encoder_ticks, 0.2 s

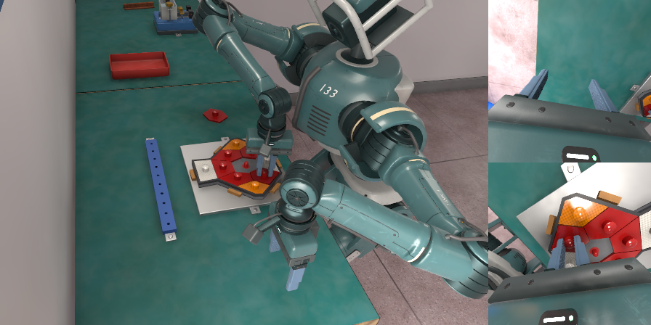R joints 114 1 -101 118 -73 70 -144, 249 55 44, -1 0 -100, 97 -25 0, 18. L joints 107 87 -89 121 -80 105 36, 330 387 110, 0 0 -100, 2 -100 0, 80. Torso joints 253. Base. Camera 588 813 762, -26 -72 -64, -96 28 8
3340,2061,896,3390,1220,2849,407,18,3264,3042,1036,3429,1140,3241,2462,80,253,0,0,2048

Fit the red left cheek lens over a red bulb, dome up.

3337,2056,894,3387,1217,2847,409,0,3264,3042,1036,3429,1140,3241,2462,80,253,0,0,2048
